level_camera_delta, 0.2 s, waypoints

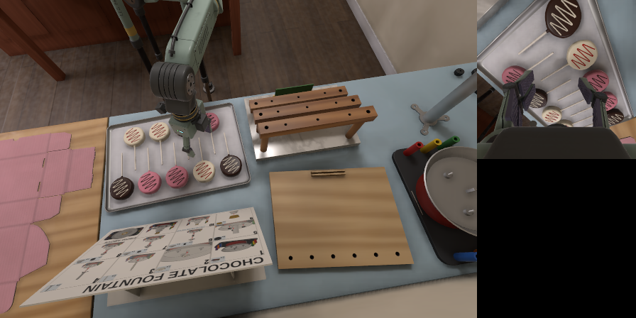R -142 597 321, -1 100 1, -37 1 -93, 79. Base. Camera 694, -3 92 40, 100 4 0

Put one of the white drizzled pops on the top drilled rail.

R504518464499465499499 B501500500
